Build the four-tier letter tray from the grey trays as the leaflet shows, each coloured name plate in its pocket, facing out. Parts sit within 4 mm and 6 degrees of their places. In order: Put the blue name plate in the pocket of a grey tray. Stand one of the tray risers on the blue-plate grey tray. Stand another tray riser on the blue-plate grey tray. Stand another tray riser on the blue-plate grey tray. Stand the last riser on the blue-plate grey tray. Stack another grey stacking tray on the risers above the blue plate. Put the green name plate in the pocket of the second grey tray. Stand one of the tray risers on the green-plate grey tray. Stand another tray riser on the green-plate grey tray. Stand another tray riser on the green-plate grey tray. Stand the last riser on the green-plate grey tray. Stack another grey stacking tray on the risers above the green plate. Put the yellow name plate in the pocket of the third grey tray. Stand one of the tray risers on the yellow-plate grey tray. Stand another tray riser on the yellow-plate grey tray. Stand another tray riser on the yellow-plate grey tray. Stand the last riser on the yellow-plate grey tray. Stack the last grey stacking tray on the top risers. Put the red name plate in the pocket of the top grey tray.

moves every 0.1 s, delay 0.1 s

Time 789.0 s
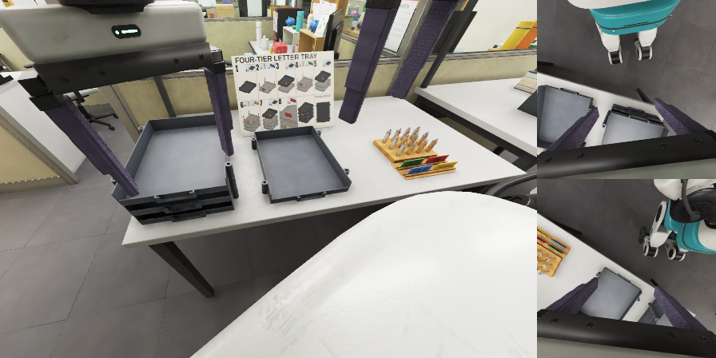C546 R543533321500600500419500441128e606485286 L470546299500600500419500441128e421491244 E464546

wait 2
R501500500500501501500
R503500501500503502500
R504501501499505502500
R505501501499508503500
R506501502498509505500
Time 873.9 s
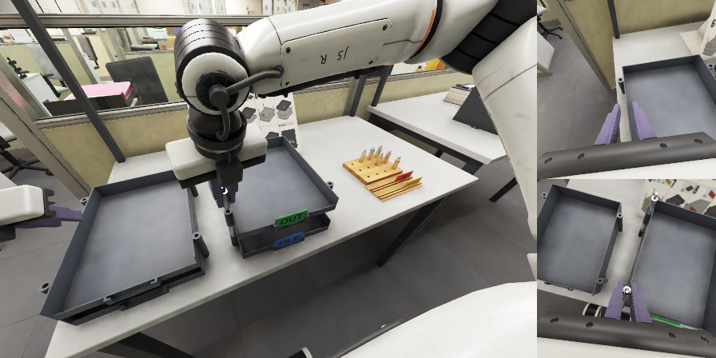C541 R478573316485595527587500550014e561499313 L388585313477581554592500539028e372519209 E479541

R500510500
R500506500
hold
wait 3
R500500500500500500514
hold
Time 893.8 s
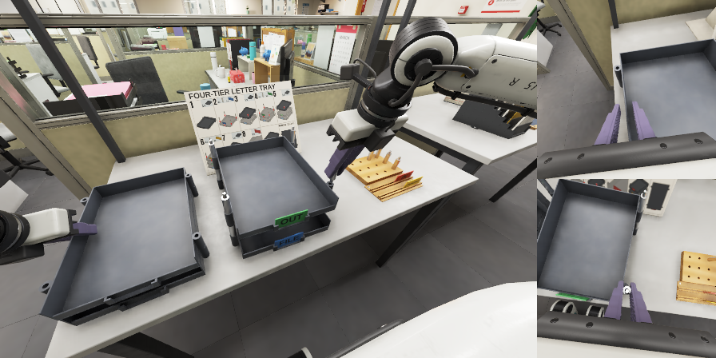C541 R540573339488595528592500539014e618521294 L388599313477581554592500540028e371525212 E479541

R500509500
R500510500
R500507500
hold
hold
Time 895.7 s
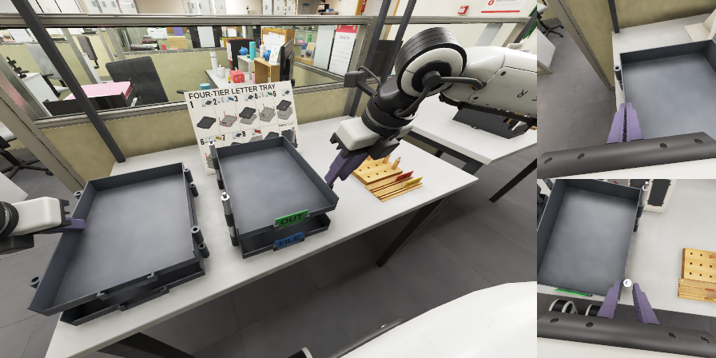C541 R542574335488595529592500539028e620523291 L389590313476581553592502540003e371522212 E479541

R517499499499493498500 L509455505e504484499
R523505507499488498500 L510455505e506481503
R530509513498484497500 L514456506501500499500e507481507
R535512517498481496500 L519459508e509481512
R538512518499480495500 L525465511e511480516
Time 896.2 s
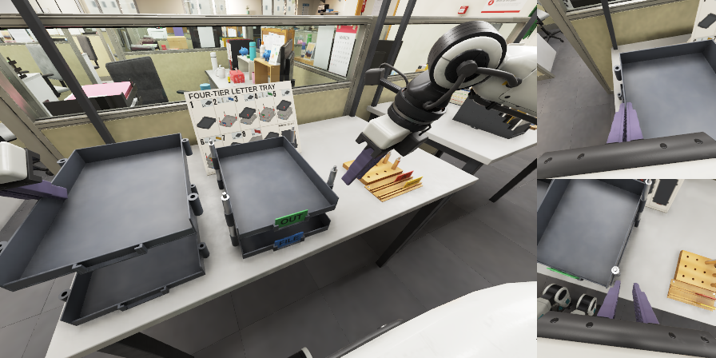C541 R553574336486596524583498556028e626530285 L394566316477581554592501539003e374513213 E479541

R540513518499479495500 L531471513501501498500e513481520
R539512518498479495500 L536478515e515481523
R539512518498479495500 L540485517e517483526
R540512518499479495500 L541491518e519485527
R540512518499479495500 L542495518501501498500e520488527
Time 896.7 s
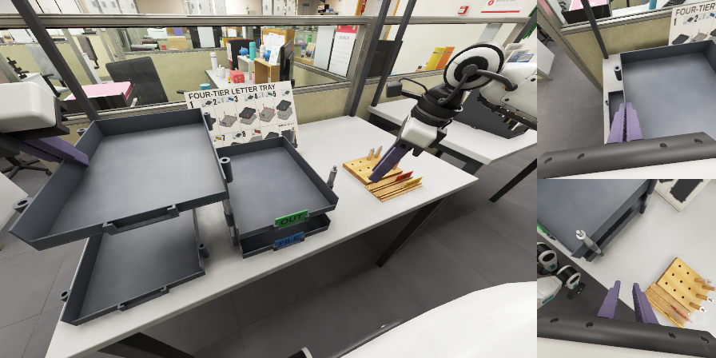C541 R575580346486598515555495584028e629536280 L412552323478581554592500538003e383501226 E479541

R539512518499479495500 L542497517e521490527
R539512518499478495500 L542499517501502498500e523491527
R540512518499478495500 L543499518e524493526
R540512518499479495500 L544499519e527494527
R540512518499479495500 L548499520e532495528
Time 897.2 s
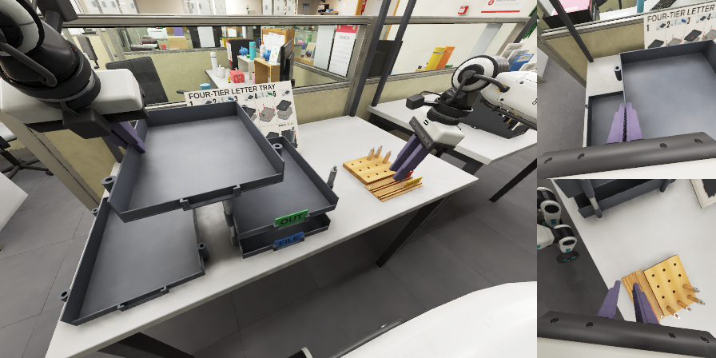C541 R597587356489599507516495599028e628535282 L435551333479581554593500537003e397495243 E479541

R539511519499479495500 L555499523502501498500e539497530
R538511518499479495500 L556499523502502498500e541499528
R536511517500480495500 L551498521e539501523
R531509515500484495500 L538501516e529504517
R524507512500487496500 L523508510e515506511
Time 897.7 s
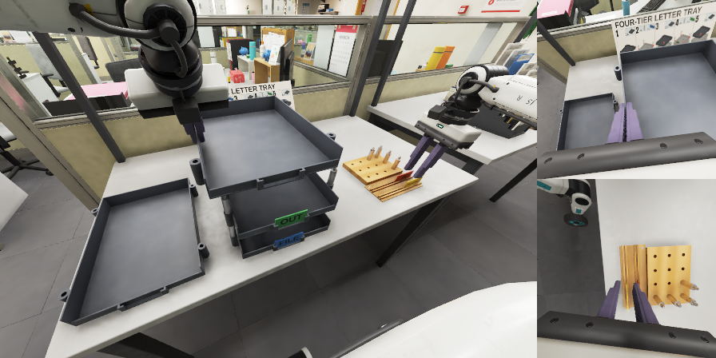C541 R618594366495600501477498597028e623531290 L463551345479581554593500536003e420493260 E479541

R517504509500490497500 L510513505501501498500e504506506
R512502507500494498500 L503514502e498505503
R507502504500496499500 L501510500e496504501
R502501502 L501504500501500498500e496502500
L501499500501500497500e497500499
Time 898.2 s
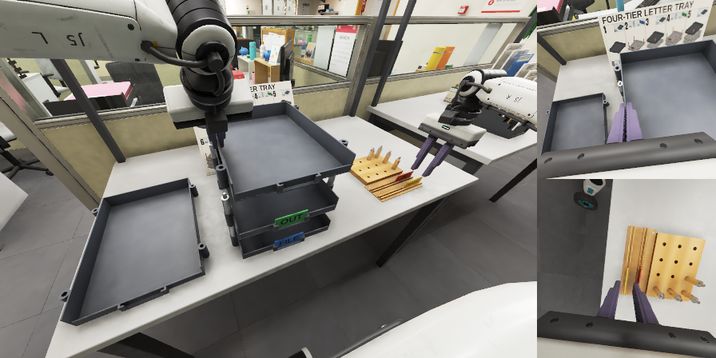C541 R627596370499600500461500592028e618529296 L470557348480581555594499535003e425496264 E479541

L500498500
hold
hold
hold
L500498499501500498500
hold
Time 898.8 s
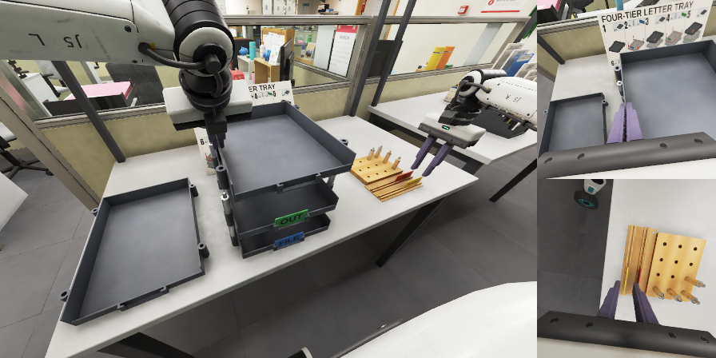C541 R627596371500600500461500592028e618529296 L470557348481581555594498535003e425496264 E479541

hold
L501499500
hold
hold
R500507499 L498501499
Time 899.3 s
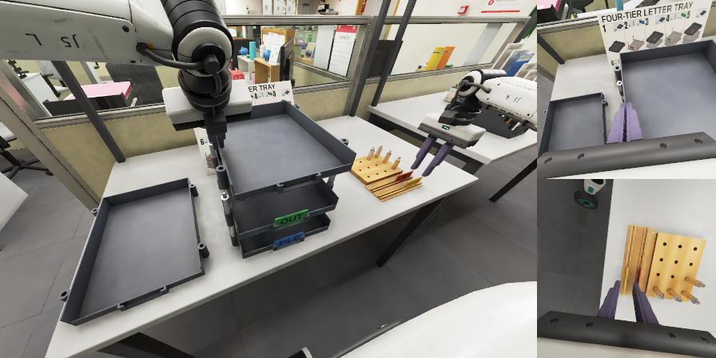C541 R627596371500600500461500592028e618529296 L470557348482581555594497535003e424496263 E479541

R501515499 L497503498500500499500
R501519499 L498505498
R500519499 L500505499
R500515499 L500504500501500499500
R500510500 L500504500
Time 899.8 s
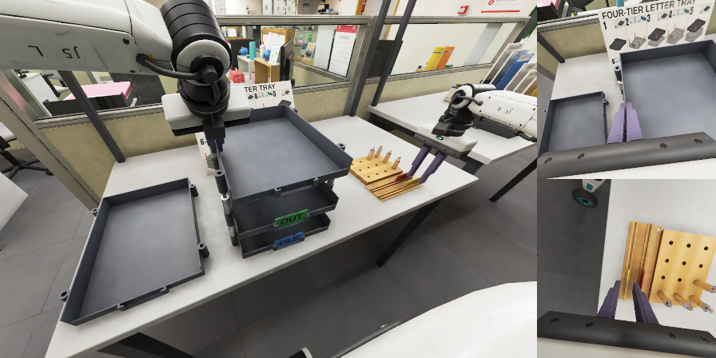C541 R628605370500600500461500592028e618532296 L469560348481581555594498535003e423496263 E479541

L501504499
R500501500 L501503500
L501502500
L501502500
L501503500
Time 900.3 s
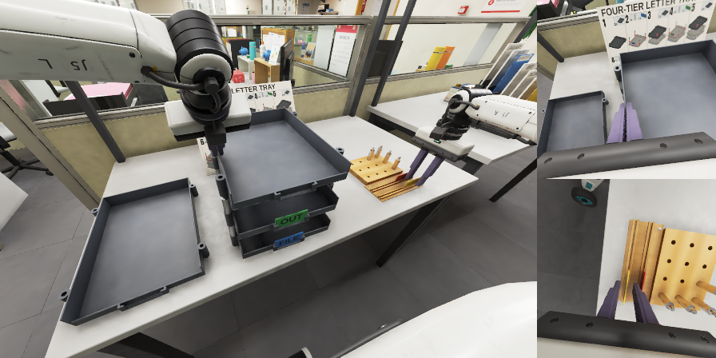C541 R628607370500600500461500592028e618532296 L469562348481581555594498535003e423497264 E479541

L500503499
L500501499
hold
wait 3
L501499500
L501500500500500499500
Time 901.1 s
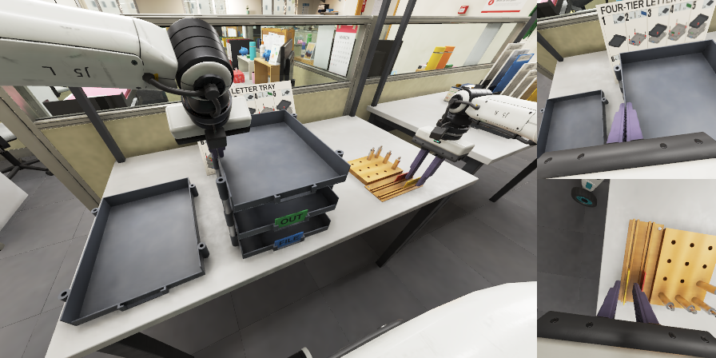C541 R628607370500600500461500592028e618532296 L469564348481581555594498535003e423498264 E479541

L501501500500500500500
R500500500500500500472 L500502500500500501525
hold
hold
hold
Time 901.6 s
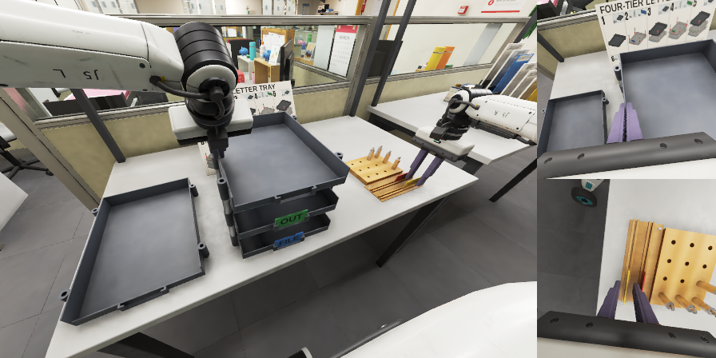C541 R628607370500600500461500592028e618532296 L469564348479581555594500535009e424498265 E479541

hold
hold
R500499500 L501500500
R500493500 L501495498
R499485499 L502488494
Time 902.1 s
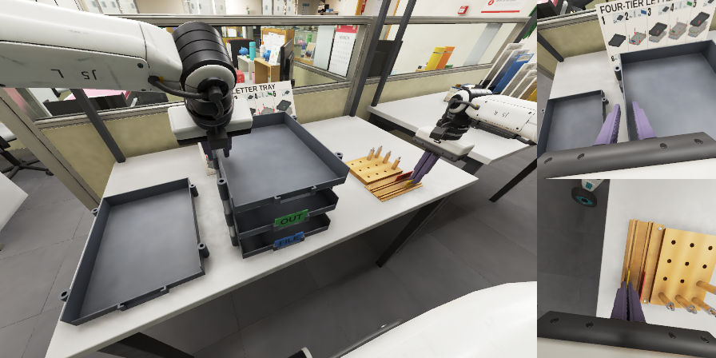C541 R628607370500600500461500592002e618532296 L469564348480581555594499535028e424498265 E479541

R492477493 L503478490
R485471486500501499500 L504472487
R478463480 L504473488
R473456476500500499500 L502479490
R471452474500500499500 L495490492
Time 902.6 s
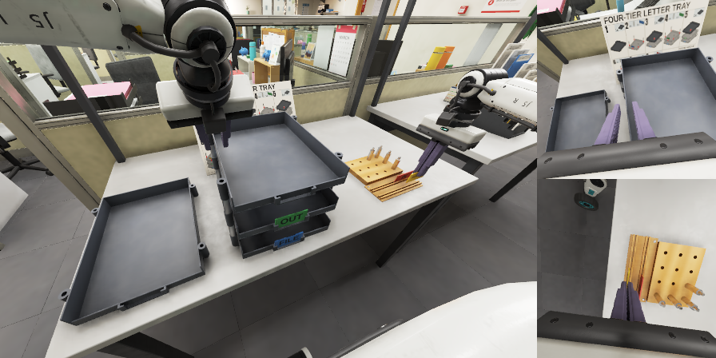C541 R621593365501600501461500592002e623531289 L471553343480581555594499535028e424493261 E479541

R470452474499501499500 L488501492
R468454474499501499500 L477511491
R466457474e499489499 L468518490500499500500
R466464477499500499500e498486500 L466519489
R467471480e497479499 L469518490
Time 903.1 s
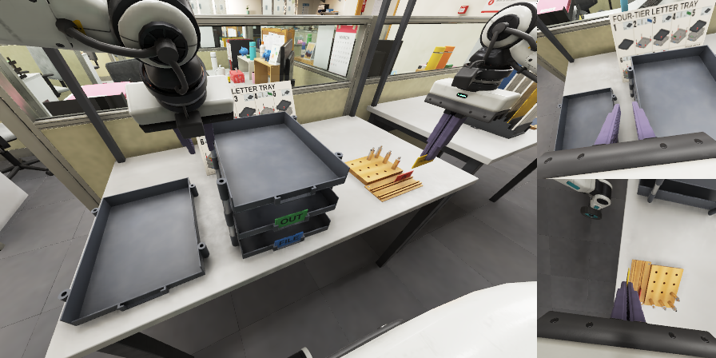C541 R605567351504600502462499593002e626530284 L461555337479581555593499536028e415493256 E479541

R466475480499501500500e496476499 L468519490
R459475478500501500500e494475500 L463521488499499500500
R450478476500501499500e489475506 L459523486
R445482477499501499500e485476511 L458524486
R443488479499500499500 L458524486500499501500
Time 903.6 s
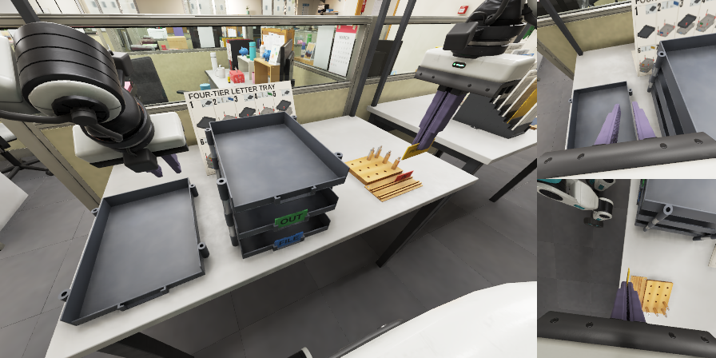C541 R583553339506600504463499593002e623517285 L442566331479581555593499536028e398498248 E479541

R442494480 L458524487e473513476
R440497480500501500500 L457523486e474514473
R439499481500501500500 L457523486500499500500e475517472
R439500481 L458524486e478518472
R440500481500500500500 L458524486
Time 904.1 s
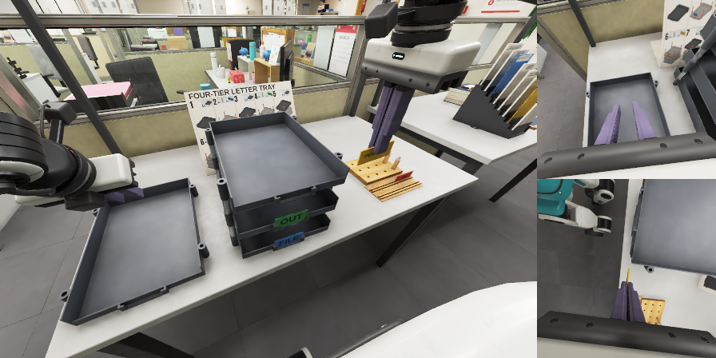C541 R551549328510599504465500594002e610501292 L418579323478581555593500537028e383507233 E479541

R442500481 L458524486500499500500
R445501481500501500500e458476509 L459523487
R453502483e462480505 L463521488e487522474
R467506487e474489504 L470517490e490522478
R480511491 L477513492e494516484
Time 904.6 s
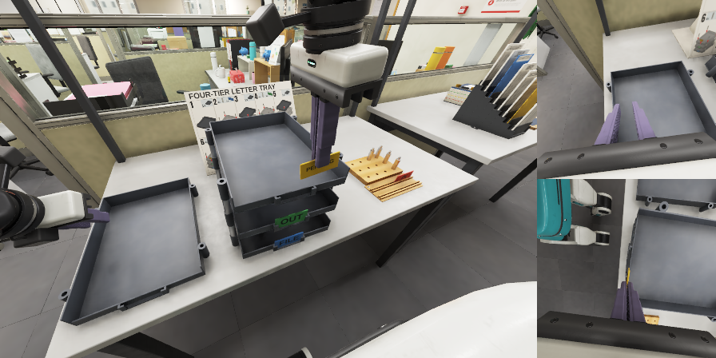C541 R522549317512599505466500594002e587487298 L396592316478581554592499538028e373519217 E479541

R491513496 L485508495500499501500e497507490
R497511499 L490505497e499504496
R499507500
hold
hold
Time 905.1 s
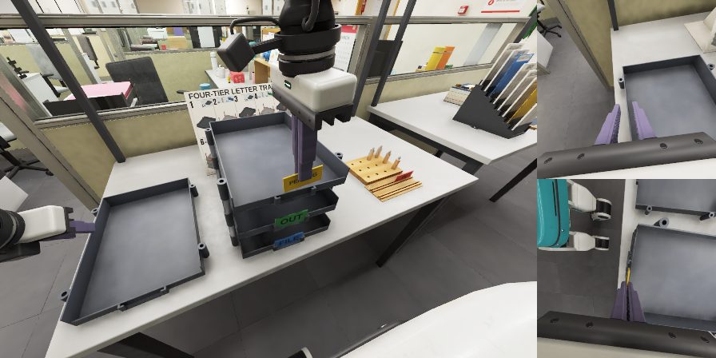C541 R517555315511599504465500594002e584487299 L388596313477581554592500539028e371524211 E479541

hold
L500500500
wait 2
R499503500
R499506499500500499500
R499507499
R499506500
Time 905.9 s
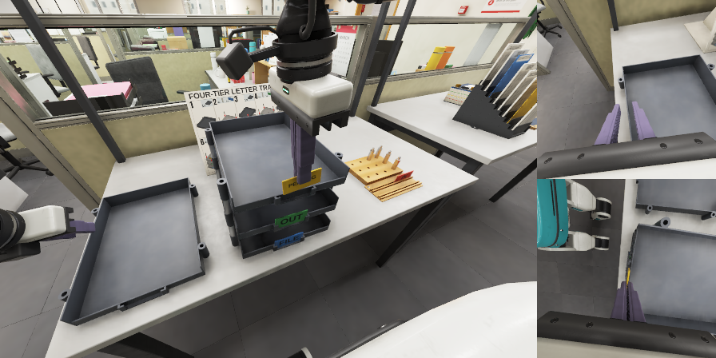C541 R516556314512599504465500594002e583487300 L388596313477581554592500539028e371524211 E479541

R498504501
R497502502
R495500501
R494500499
R494500499500500501500
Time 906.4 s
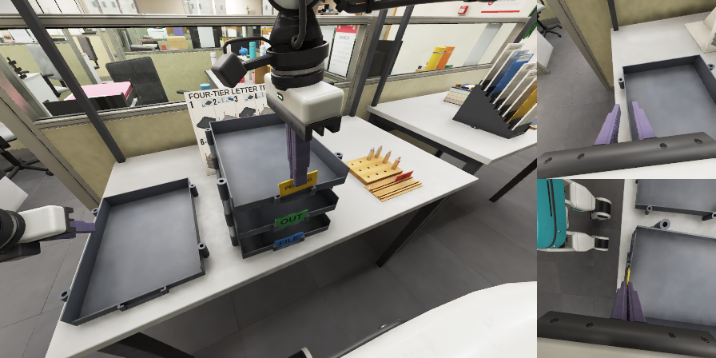C541 R515558315512599504465500594002e581488301 L388596313477581554592500539028e371524211 E479541

R495500499500500502500
R497501499499500503500
R500502500499500505500
R501504500498500506500
R501504500498500506500
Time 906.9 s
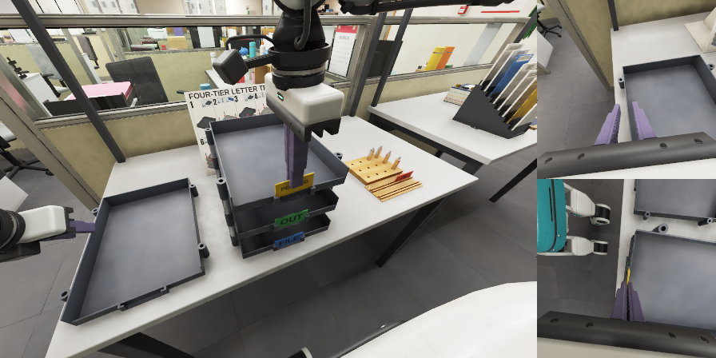C541 R513558314506600503465500594002e583489301 L388596313477581554592500539028e371524211 E479541

hold
R500501500499500501500
hold
hold
hold
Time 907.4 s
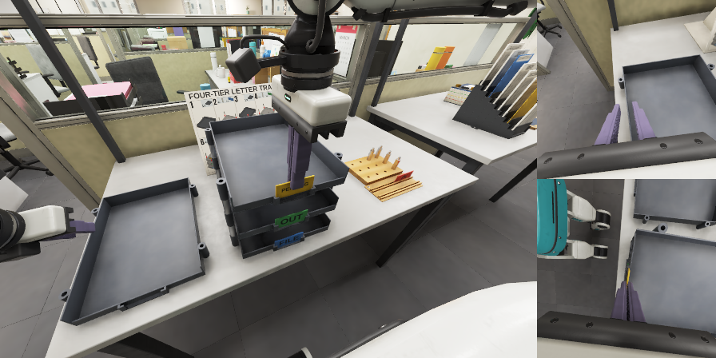C541 R514560314502600500465500594002e586491302 L388596313477581554592500539028e371524211 E479541

R500503500500500501500
R501506500500500502500
R502506500
R501505500500500500526
hold
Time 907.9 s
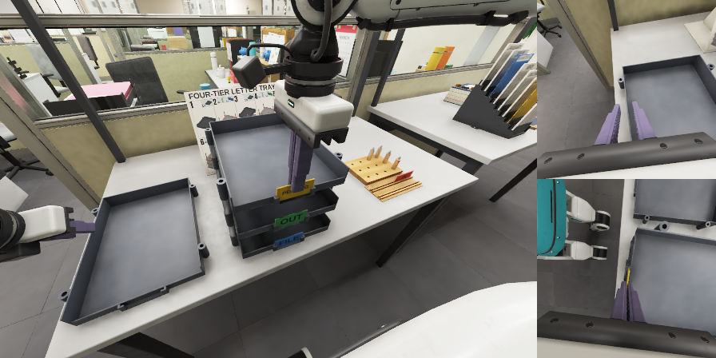C541 R514562314500600500465500594002e588492302 L388596313477581554592500539028e371524211 E479541

R500501500
hold
hold
hold
R500499500
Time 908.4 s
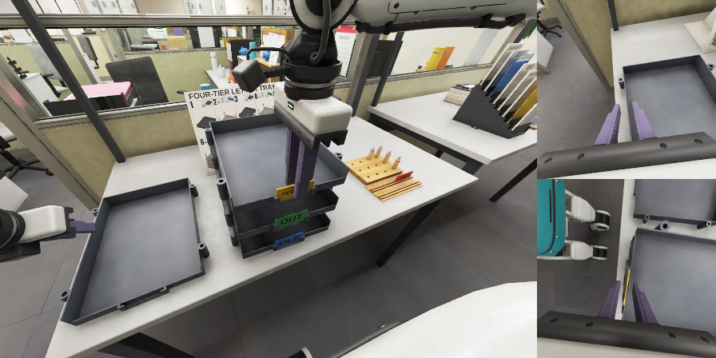C541 R514562314500600500465500594028e588493302 L388596313477581554592500539028e371524211 E479541

R500492500
R501484501
R508481506500503501500e508496492
R517483512500506502500
R529486521501511503500
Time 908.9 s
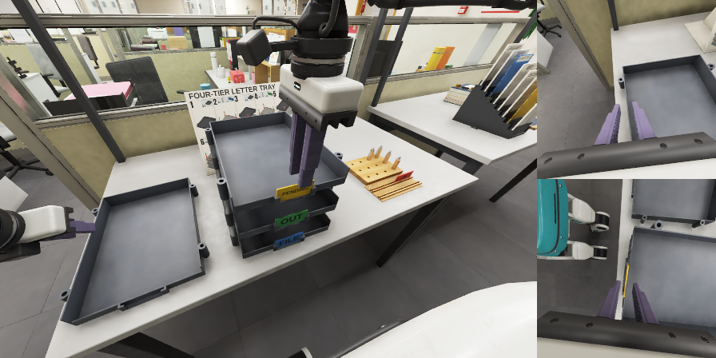C541 R517555316499600500468499595028e590491300 L388596313477581554592500539028e371524211 E479541

R540489529502515504500
R546492533502517504500e536519487
R549496535502518504500e533520486
R550498537503518504500e530522487
R550499537503518504500e525522489
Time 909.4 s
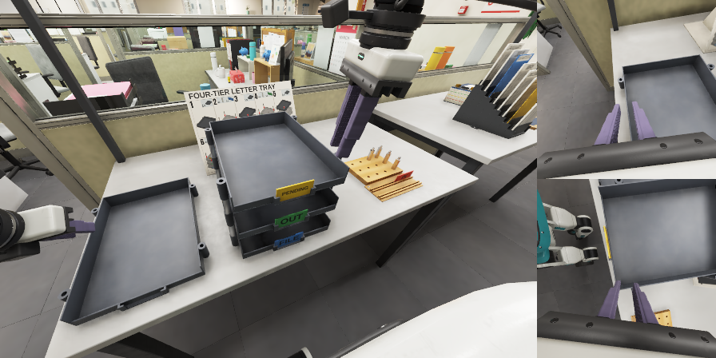C541 R540551333491600505498495600028e607500294 L388596313477581554592500539028e371524211 E479541

R550500537502518504500e521524492
R550501537502518504500e517526495
R551504537503518504500e514523495
R551507537503519504500e511517495
R550511537503519504500
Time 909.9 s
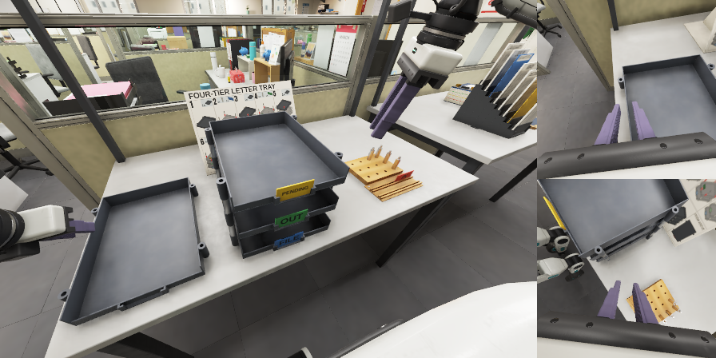C541 R567552353484598513533493594028e619514290 L388596313477581554592500539028e371524211 E479541

R549516537503519504500
R548521536503519504500
R546525535503520504500
R544531533503520504500
R542536532503519504500
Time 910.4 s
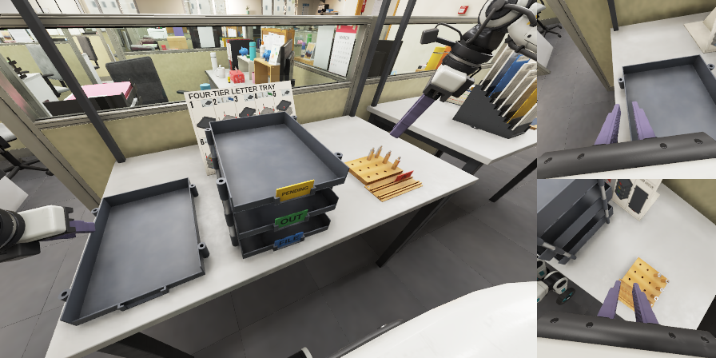C541 R594563373482596522565495576028e622522288 L388596313477581554592500539028e371524211 E479541

R540540530503518504500
R537541529503518503500
R536541528503518503500
R534541527504517504500
R527540521503513503500
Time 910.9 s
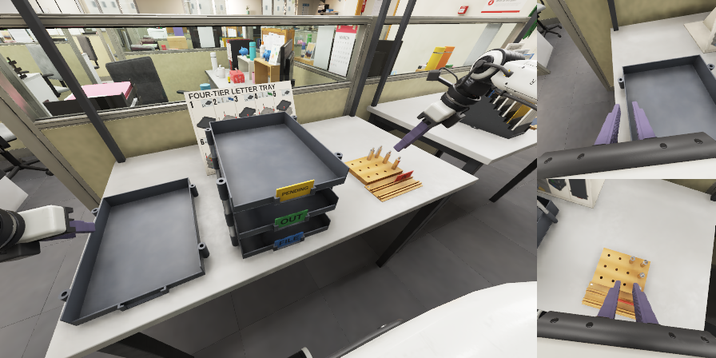C541 R615585388483593532587499549028e621527291 L388596313477581554592500539028e371524211 E479541

R518538514502509501500
R508534508502505500500
R502529503
R500521501
R499513501
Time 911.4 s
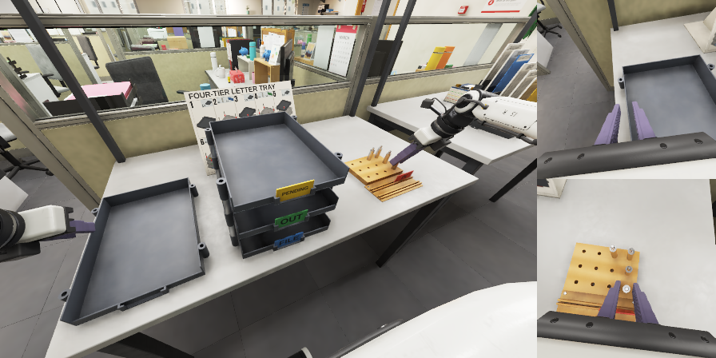C541 R622604393485592536592500539028e619532295 L388596313477581554592500539028e371524211 E479541

R499506501
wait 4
R500500500500500500472
hold
hold
hold
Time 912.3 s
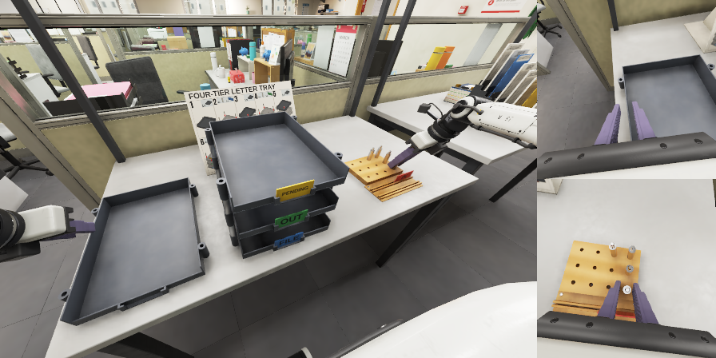C541 R621606393485592536592500539028e619533295 L388596313477581554592500539028e371524211 E479541

hold
hold
R500496500
R500489500
R493480498
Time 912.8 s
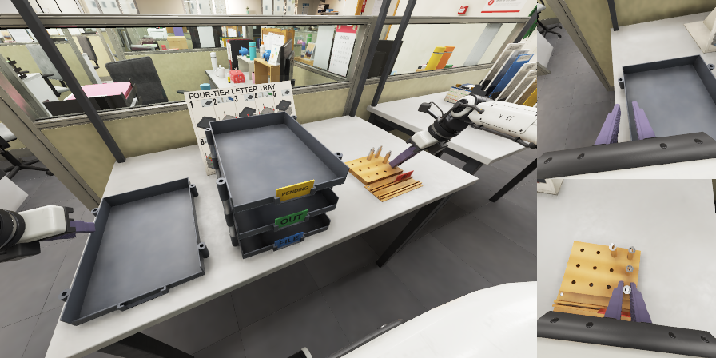C541 R621605393485592536592500539014e619533295 L388596313477581554592500539028e371524211 E479541

R482473497
R471466495
R463458494
R458453493
R456452492
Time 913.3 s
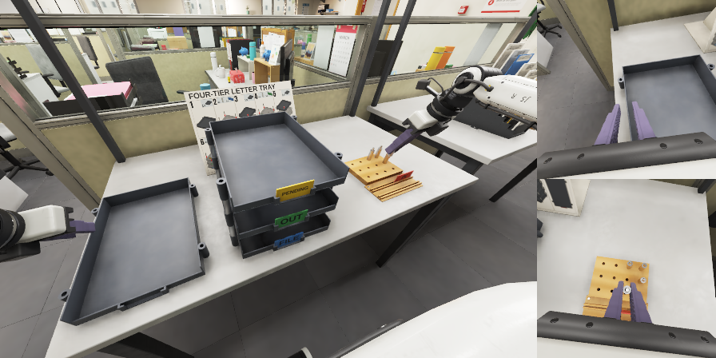C541 R607586391485592537592499539014e622529291 L388596313477581554592500539028e371524211 E479541

R456453492
R455454492
R453457492e488478508
R450461492
R447465491
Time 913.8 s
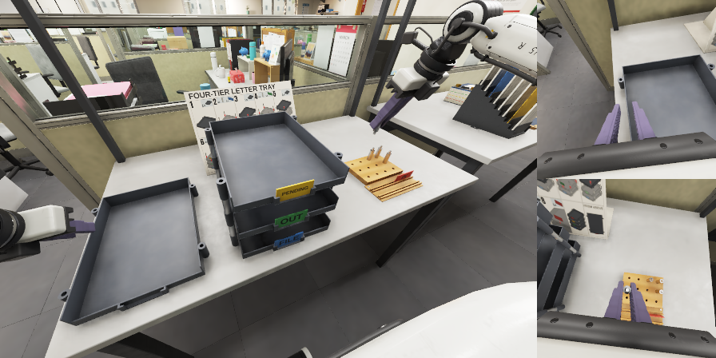C541 R582561386485592537592499539014e618521293 L388596313477581554592500539028e371523211 E479541

R444470490
R442474490
R440478490e475477512
R438483489e472477512
R438487490e470479512
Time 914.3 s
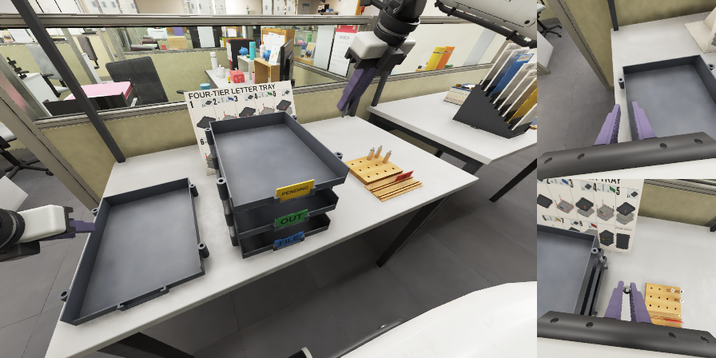C541 R550546380486592536592499539014e607509300 L388596313477581554592500539028e371523211 E479541

R437492490e467482513
R436495489e464484512
R436498489e461486511
R436499490e458487510
R436499489
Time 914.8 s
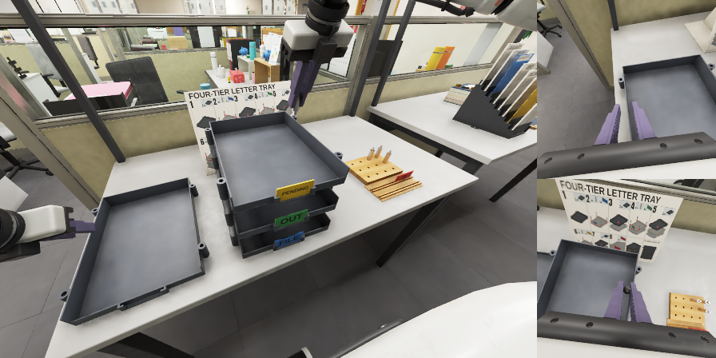C541 R515543374486592536592499539014e587498307 L388596313477581554592500539028e371523211 E479541

R437500489
R437500489
R436500489
R438500490
R443500491
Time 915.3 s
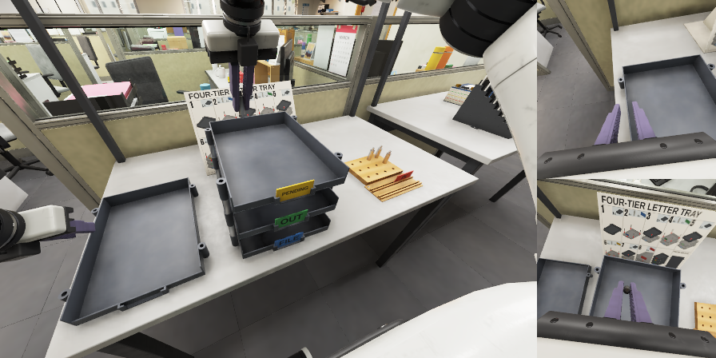C541 R479543368486592536592500539014e558494310 L388596313477581554592500539028e371523211 E479541

R453502492
R467506495
R482510498
R493512499
R499510500
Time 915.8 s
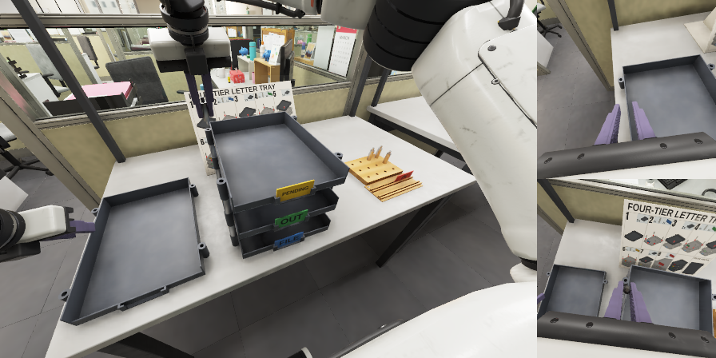C541 R460546365485592536592500539014e537497308 L388596313477581554592500539028e371524211 E479541

R500505500
hold
hold
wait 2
R497501508
R493503515
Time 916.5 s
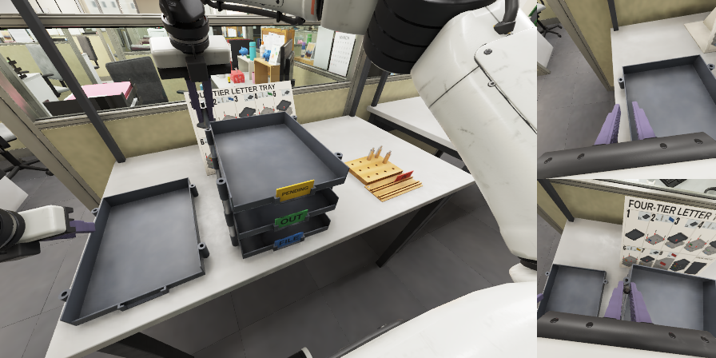C541 R460548365485592536592500539014e538498309 L388596313477581554592500539028e371524211 E479541

R493505513
R496505508
R499506504
R500508502
R500510501
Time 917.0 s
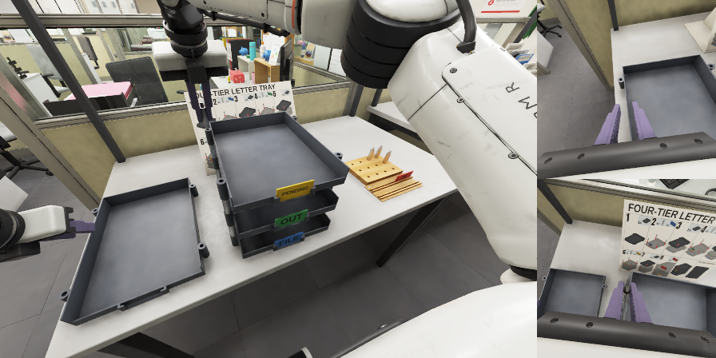C541 R458551370485592536592500539014e532502309 L388596313477581554592500539028e371524211 E479541

R500510500
R500506499
hold
hold
hold
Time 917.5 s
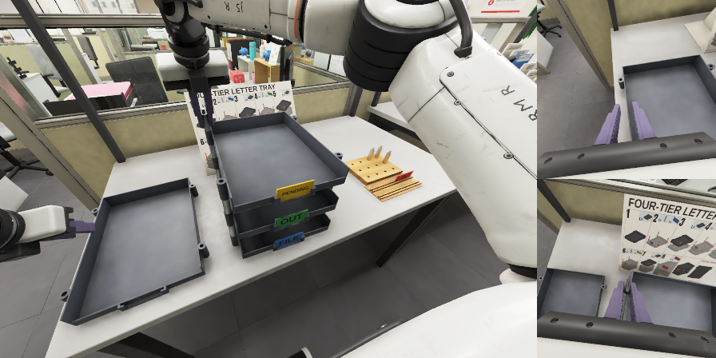C541 R458554370485592536592500539014e533503310 L388596313477581554592500539028e371524211 E479541

hold
R500500500500500500514
hold
hold
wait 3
R502497496
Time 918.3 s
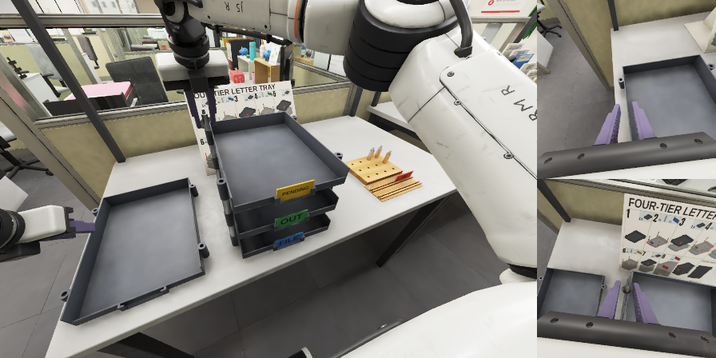C541 R458554370485592536592500539028e533503310 L388596313477581554592500539028e371524211 E479541

R505491489e509488497
R509486485
R514485484
R525489492
R539495505
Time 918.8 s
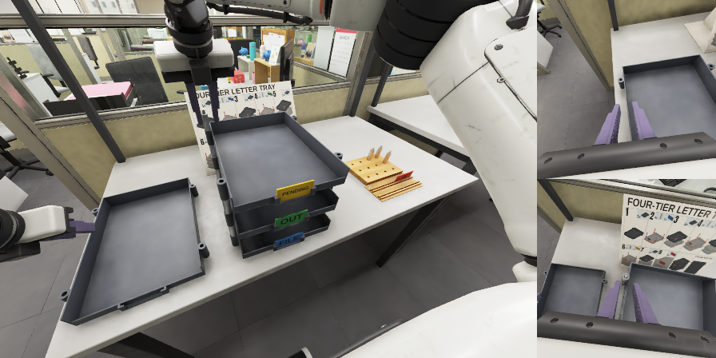C541 R463549364485592537592500539028e540497309 L388596313477581554592500539028e371524211 E479541

R550499515
R557501519
R561500520
R562500519e548505498
R562501519e544506496
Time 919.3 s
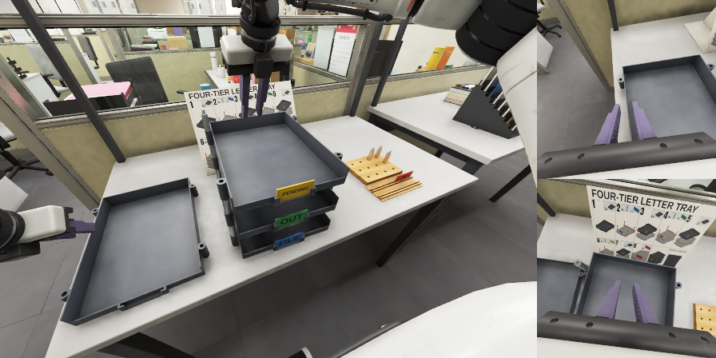C541 R493548373484592537592500539028e565497312 L388596313477581554592500539028e371524211 E479541

R561500519e541509495
R561501520e537511494
R561502520e534512493
R561504520e532513493
R561507519e529514493
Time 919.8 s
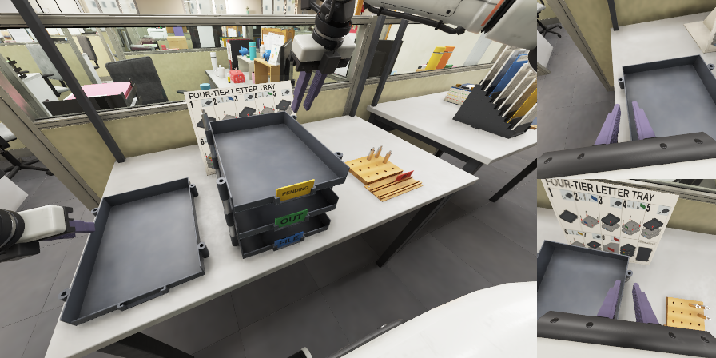C541 R527548384484592536592500539028e588502308 L388596313477581554592500539028e371524211 E479541

R560512519e526515493
R559515519e522516494
R558520519e519517495
R557525518e517518496
R554529518e514517497
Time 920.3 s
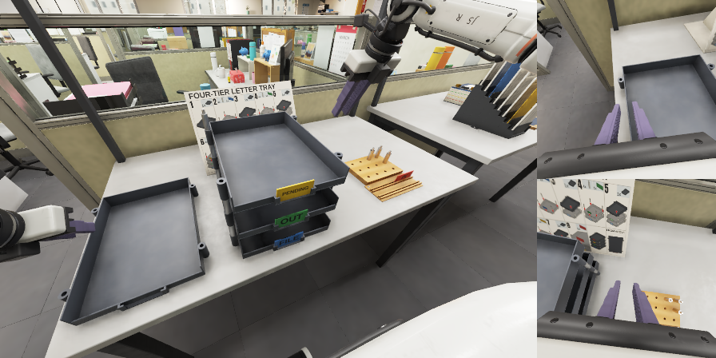C541 R560557394484592536592500539028e602511305 L388596313477581554592500539028e371524211 E479541

R552534517
R549538516
R547541515500500500500
R545542515
R545542514
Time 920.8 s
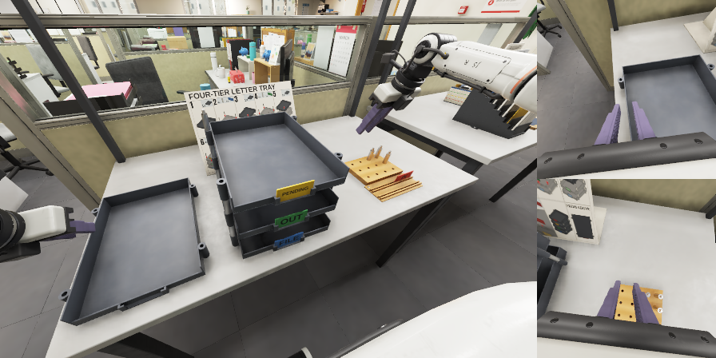C541 R587578403484592535592501539028e607521305 L388596313477581554592500539028e371524211 E479541

R539540512
R529538510
R517536507
R506533503
R501526501
